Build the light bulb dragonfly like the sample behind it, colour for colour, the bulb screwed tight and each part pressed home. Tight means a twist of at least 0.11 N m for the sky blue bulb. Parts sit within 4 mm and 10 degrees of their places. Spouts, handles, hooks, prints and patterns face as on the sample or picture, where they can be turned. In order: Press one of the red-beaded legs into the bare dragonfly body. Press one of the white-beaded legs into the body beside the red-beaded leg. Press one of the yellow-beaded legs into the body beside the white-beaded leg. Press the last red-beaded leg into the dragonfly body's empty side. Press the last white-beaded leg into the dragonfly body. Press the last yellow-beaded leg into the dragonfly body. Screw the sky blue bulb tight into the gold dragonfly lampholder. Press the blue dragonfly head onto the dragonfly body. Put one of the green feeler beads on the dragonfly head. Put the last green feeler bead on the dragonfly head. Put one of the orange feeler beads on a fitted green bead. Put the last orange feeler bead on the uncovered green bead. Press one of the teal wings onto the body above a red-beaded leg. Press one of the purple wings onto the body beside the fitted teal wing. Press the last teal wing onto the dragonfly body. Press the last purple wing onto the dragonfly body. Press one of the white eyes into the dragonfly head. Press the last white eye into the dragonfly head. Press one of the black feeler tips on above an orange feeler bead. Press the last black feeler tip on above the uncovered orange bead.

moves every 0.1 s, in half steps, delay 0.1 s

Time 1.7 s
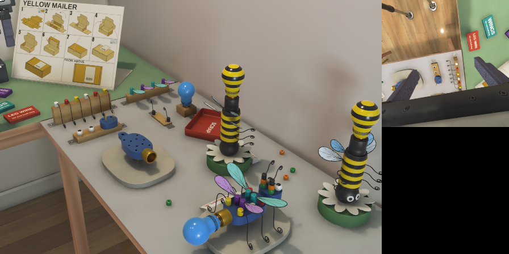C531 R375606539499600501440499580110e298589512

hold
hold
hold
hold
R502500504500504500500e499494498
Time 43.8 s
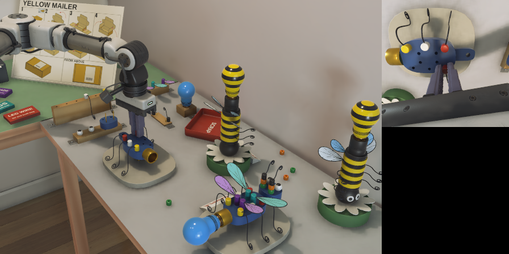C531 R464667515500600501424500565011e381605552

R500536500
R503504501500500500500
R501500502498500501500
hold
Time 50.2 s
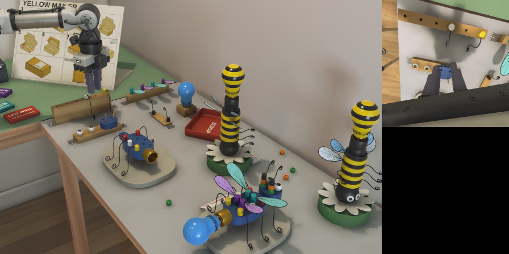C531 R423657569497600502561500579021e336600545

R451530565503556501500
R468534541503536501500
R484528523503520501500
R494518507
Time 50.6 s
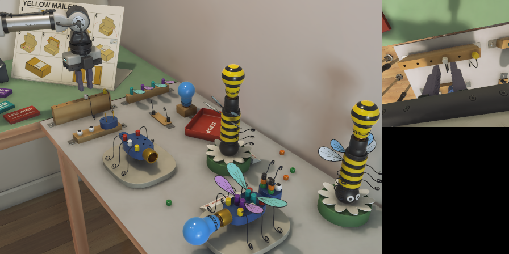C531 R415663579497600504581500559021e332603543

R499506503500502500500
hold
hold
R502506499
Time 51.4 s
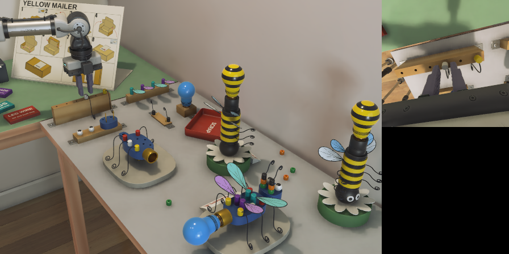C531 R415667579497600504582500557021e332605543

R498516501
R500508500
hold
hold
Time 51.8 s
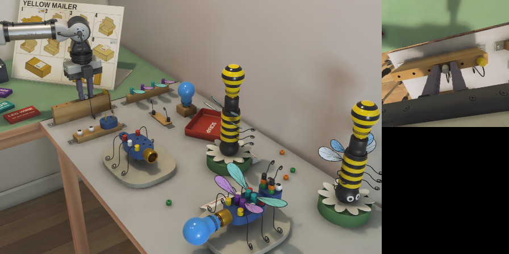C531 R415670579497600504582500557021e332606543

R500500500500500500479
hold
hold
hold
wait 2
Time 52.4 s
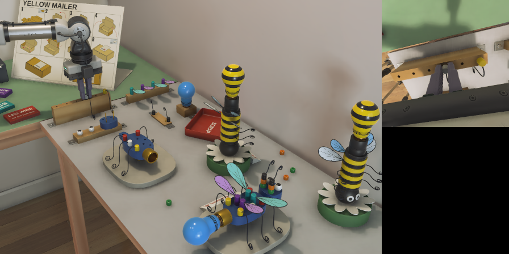C531 R415670579497600504582500557011e332606543

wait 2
R500492500
R502478499
R508452489500494500500e498472501
R518432476500486500500e507460506
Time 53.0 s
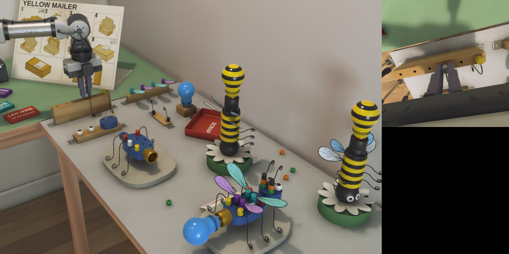C531 R416665578497600504581500559011e332604543

R536418454500470500500
R555420433497456499500
R568436415497446499500e544468519
R573460406497438499500e554472521
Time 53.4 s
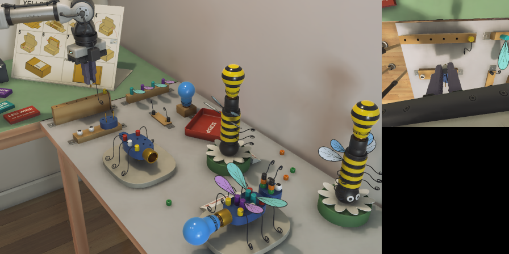C531 R426649565497600503561499579011e338596545

R576480403498434501500e561478522
R577494405497434499500e567488521
R577500405497434499500
R577500405499434498500
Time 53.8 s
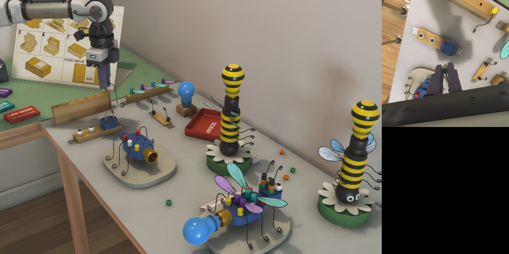C531 R442646545497600501518500598011e352593550

R579500404499434498500e586488515
R577504405499434498500
R575518405499434498500
R574534408501436497500
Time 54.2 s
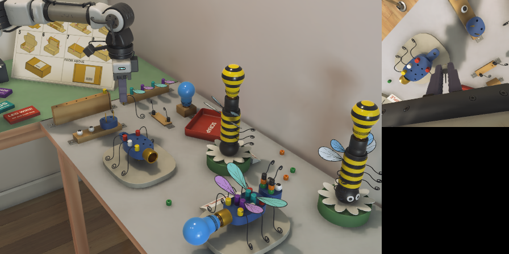C531 R458648525498600500471500596011e371591552

R566554419502442499500e594514498
R555568433500452500500e575520496
R535556457499468498500
R517534479499484498500
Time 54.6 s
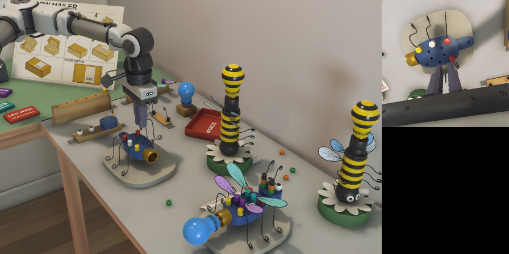C531 R469660510499600500441499581011e388595551

R506512495
hold
R500500500
hold
R500500500500498500500
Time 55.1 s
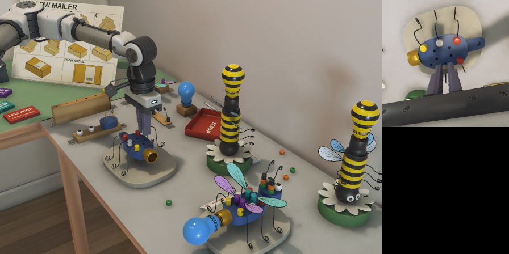C531 R470662509500600500439500579011e389596551

R500500500500494500500
R500500500500490500500
R500498500500482500500
R500498500500474500500
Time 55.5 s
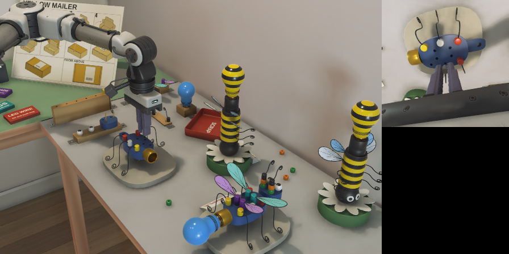C531 R470662509500600500435500576011e389596551

R500500500500476500500
R500502500500484500500
hold
hold
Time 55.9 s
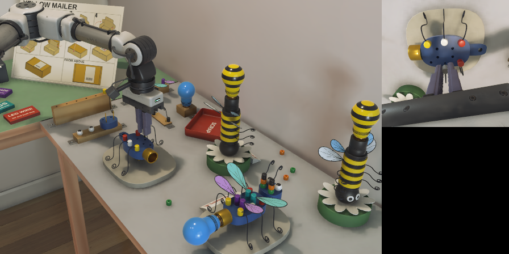C531 R470662509500600500425500566011e389597551

hold
hold
R500504500
R500508500
R500510500
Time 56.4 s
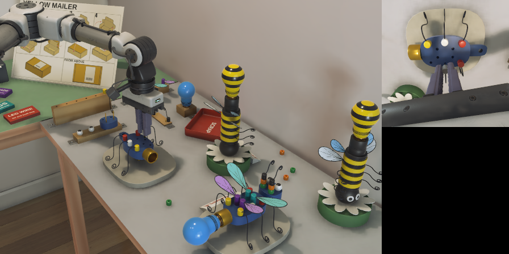C531 R470662509500600500425500566011e389597551

R500510500
R500512500
R500512500
R500512500
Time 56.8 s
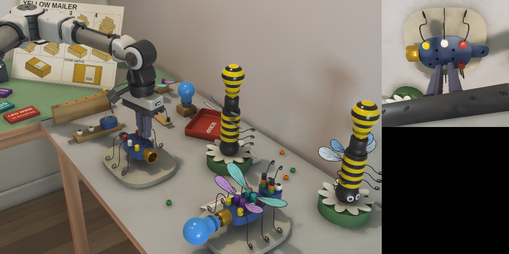C531 R470665509500600500425500566011e389598551

R500512500
R500512500
R500512500
R500514500e500498500
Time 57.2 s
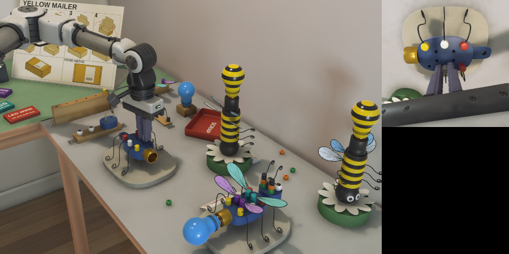C531 R470666509500600500425500566011e389599551

R500520500e502502499
R500524500
R500530500
R501502502
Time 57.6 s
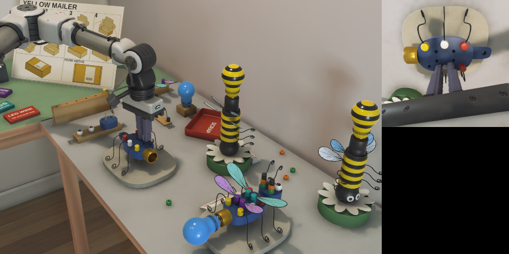C531 R470666509501600501425500566011e389598551

hold
hold
R500502500500500500500
hold
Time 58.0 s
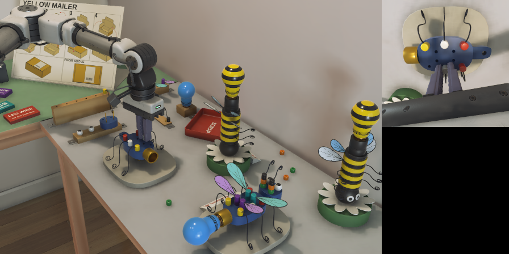C531 R470666509500600500425500566011e389599551

hold
R498500501
hold
R498502501
R498504501
hold
hold
R500500500
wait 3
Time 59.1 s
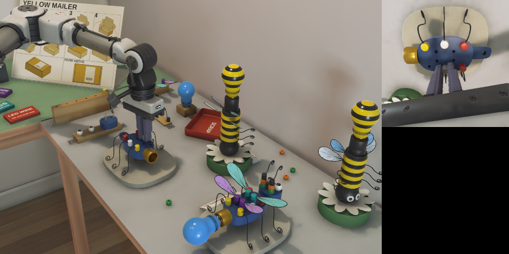C531 R470666509500600500425500566011e389599551

R500500500500500500510
R500500500500500500507
hold
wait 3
R498496501
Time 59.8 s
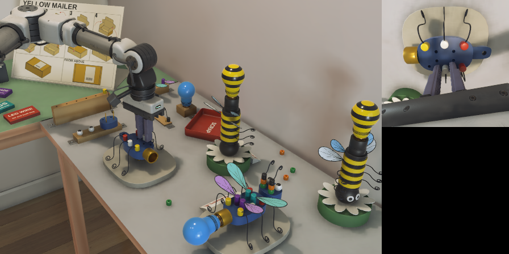C531 R470666509500600500425500566018e389599551

R498488501
R493472510500506500503
R483450530500520500500
R470442558500538500500
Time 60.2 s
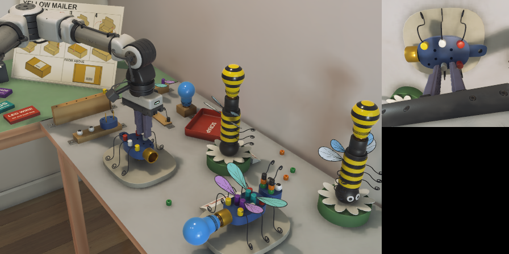C531 R468660512500600500429500570018e386596552

R454458586498556501500e425482504
R444482606499570503500e415494502
R440494617499576503500e413506499
R438500617498578501500e419510496
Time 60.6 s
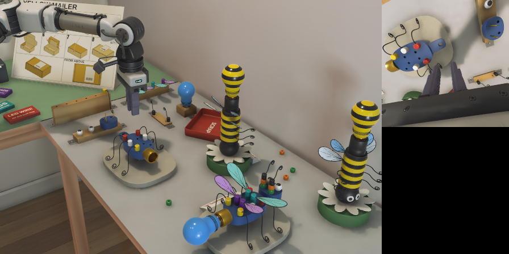C531 R458655533498600500468500595021e369595552

R436500618500580500500e427508494
R436500618503580501500e437508492
R436504618503580501500e447508490
R439504619501580502500e453506489
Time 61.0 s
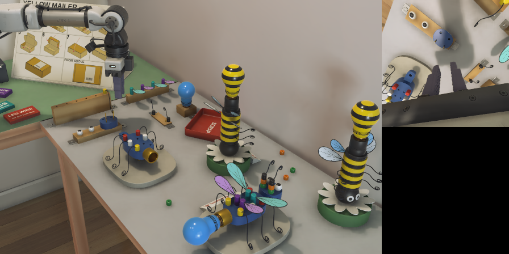C531 R444655558497600501524500597021e355597551

R439498619503580501500e460500490
R441508614503576501500e468506493
R446530602503568501500e478516495
R458548581503556501500
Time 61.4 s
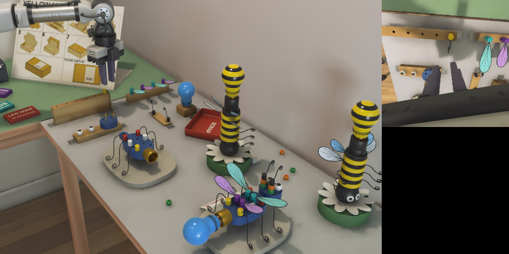C531 R432657582497600503570500571021e348598549

R475546549503536501500
R490528525502518499500
R497514508502506499500
hold
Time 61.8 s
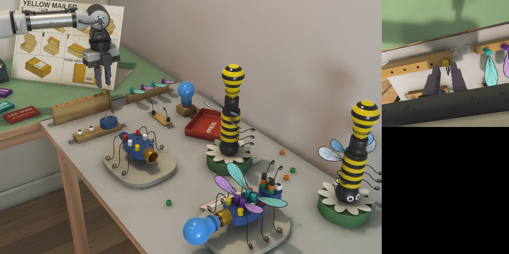C531 R429663589497600504581500558021e347603549

hold
hold
R502508499
R502514499500502500500
R500522500
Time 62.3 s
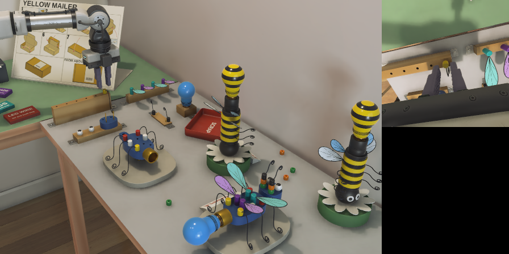C531 R429665589497600504581500558021e347603549

R500524500
R500522500
R500516500
R498510501
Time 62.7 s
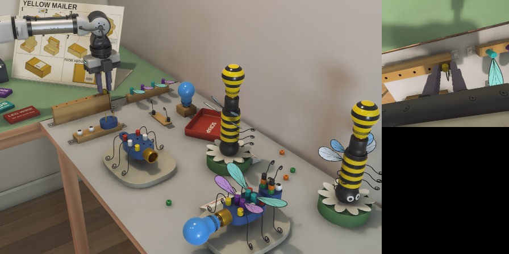C531 R429669589497600504582500557021e347606549

hold
R500500500
R500498500500500500479
hold
R500500500
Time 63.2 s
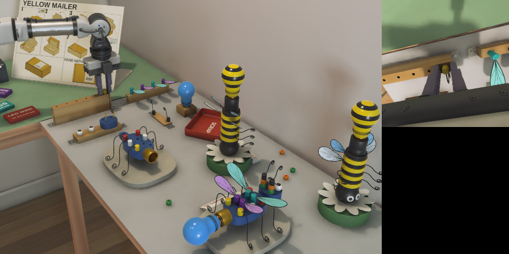C531 R429670589497600504582500557021e347606549

hold
hold
hold
hold
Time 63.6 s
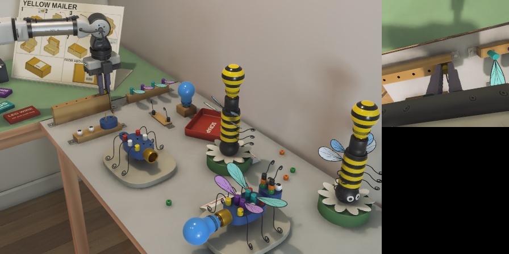C531 R429670589497600504582500557011e347606549

hold
R500490500e500486500
R503474496
R508446485500494500500
R518426467500486500500
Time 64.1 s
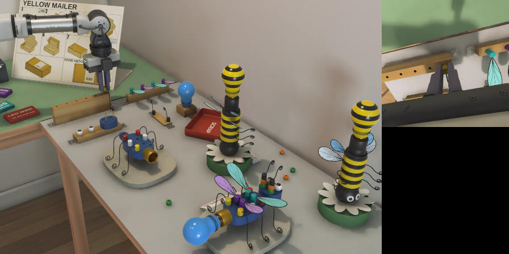C531 R430664587497600504581500559011e347603549

R533414438500472500500e512454501
R547418412498460501500e521452503
R558440393498452501500e531464505
R563464384497446499500e539474508
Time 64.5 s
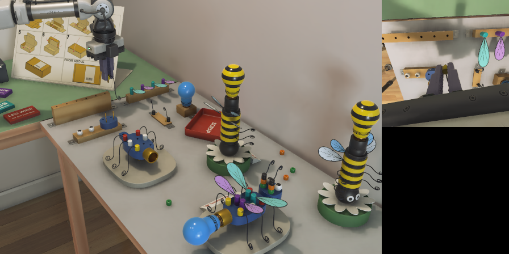C531 R439648571497600504563499578011e351594549

R562490383497444499500e544488508
R563496384497444499500e551490509
R562500383497444499500e559492508
R563498384497444499500e565488507
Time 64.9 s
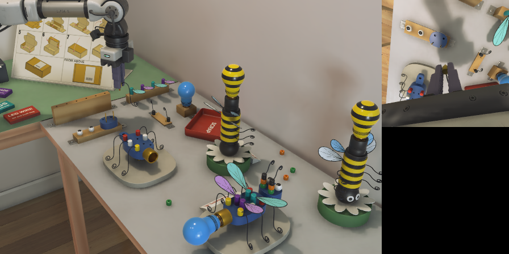C531 R451647546497600502527499596011e362591551

R561500385497444499500e572488504
R563500384499444498500e579486503
R560514383499444498500e586492500
R560528388499446498500e592500494
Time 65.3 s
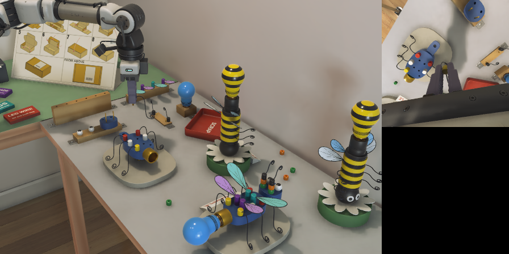C531 R464647522498600500488499599011e379588551

R555556399499450498500e589514492
R547570416499458498500
R531560444499472498500
R515538471501486497500
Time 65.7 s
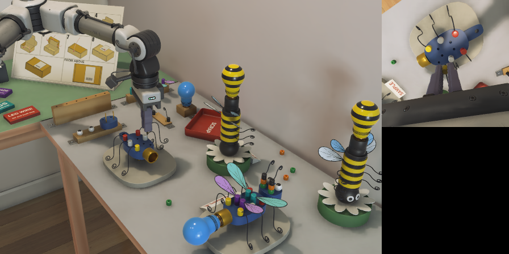C531 R473660504499600500459500591011e395592550

R506516489
R501504497500498500500
hold
hold
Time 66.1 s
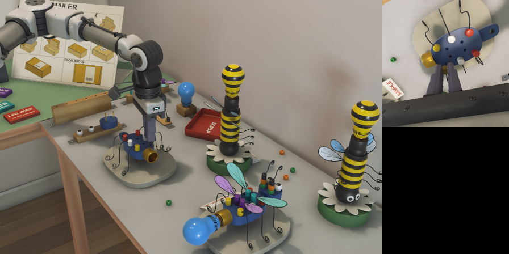C531 R474662503500600500457500590011e396593549

hold
R499502503
R499504503
R501508502
R500512500
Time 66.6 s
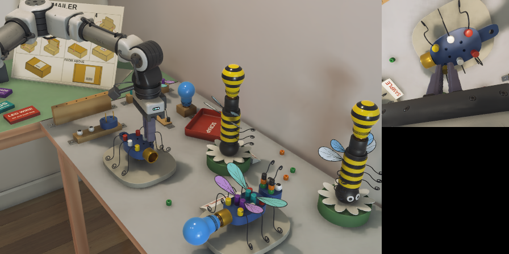C531 R474663503500600500457500590011e396594549

R500512500
R500512500
R500512500
R500514500
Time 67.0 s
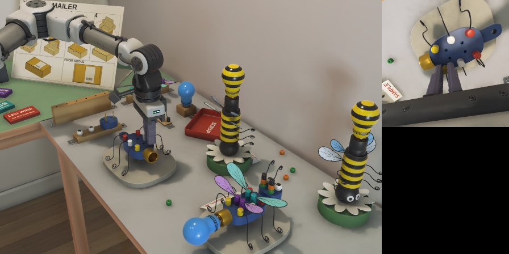C531 R474665503500600500457500590011e396595550

R500512500
R500512500
R500512500
R498516501
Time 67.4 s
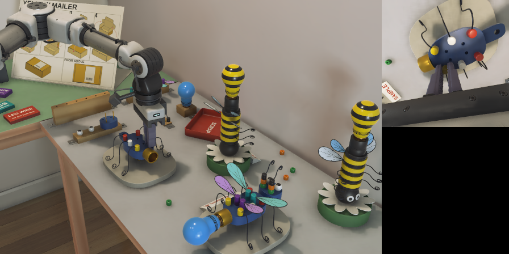C531 R474667503500600500457500590011e396596550

R498522501e500504500
R498526501
R498532501
R501502502
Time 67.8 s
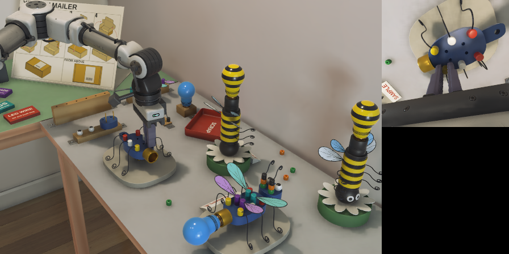C531 R474667503501600501457500590011e396596550

hold
R500502500500500500500
hold
R500502500
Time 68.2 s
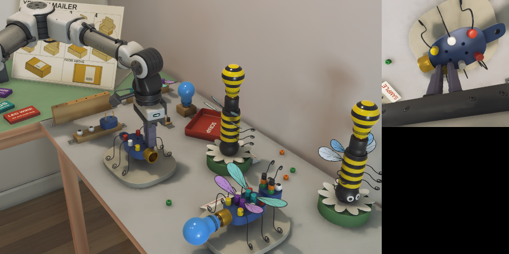C531 R474667503500600500457500590011e396596550

hold
R498500501
hold
hold
R498502501
R498504501
hold
hold
R500500500
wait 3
R500500500500500500510
R500500500500500500507
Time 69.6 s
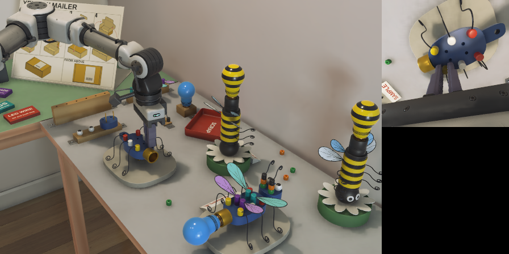C531 R474667503500600500457500590011e396596550

hold
hold
R500498500
R500492500
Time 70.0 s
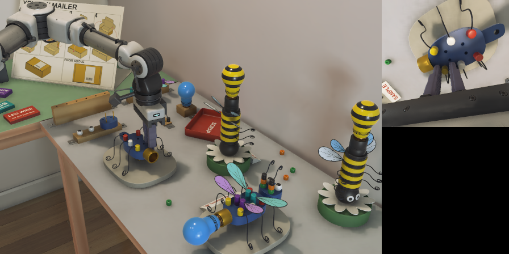C531 R474667503500600500457500590018e396596550

R500478504500500500540
R500454515503500496540
R505440535506500489540
R513450565510500478540e446474508
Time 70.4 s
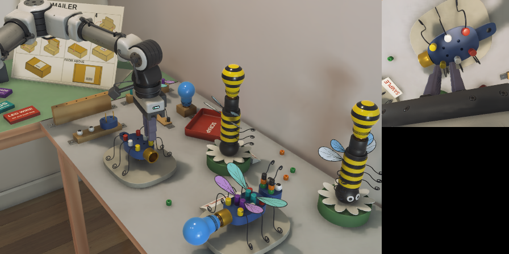C531 R475658506504600502457500590029e393592550

R521470592514502469540e430486511
R526486612519502460536e417504510
R526494622522502457500e411522508
R526496627521502455500e412534506
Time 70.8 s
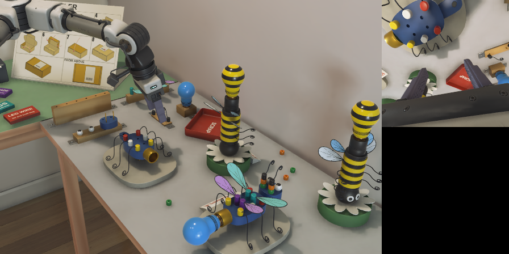C531 R480654528530595514459500591080e377593552

R527494629521502455500e415544502
R527494629521502455500
R526496627521502455500
R526494627520502453500
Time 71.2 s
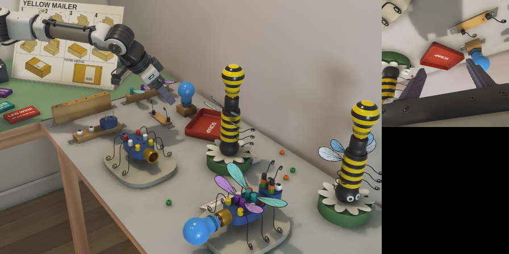C531 R486653554558578525461500592080e361603552

R523502620519502456500e453568489
R520524605517502461500e469572486
R517538583514502469500e482574486
R509538549509500481500e492560488
